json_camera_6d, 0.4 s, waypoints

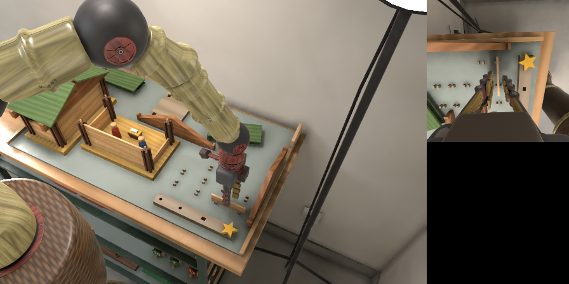R 48 163 1097, 0 63 78, -44 70 -56, 22. Base. Camera 1025, 0 -63 -77
{"arm": {"position": [0.048, 0.163, 1.097], "rotation": [0.896, 0.342, -0.282, -0.444, 0.696, -0.564], "gripper": 0.022}, "base": [0.000, 0.000, 0.000]}

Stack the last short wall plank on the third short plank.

{"arm": {"position": [0.048, 0.185, 1.123], "rotation": [0.892, 0.352, -0.283, -0.452, 0.686, -0.571], "gripper": 0.022}, "base": [0.000, 0.000, 0.000]}
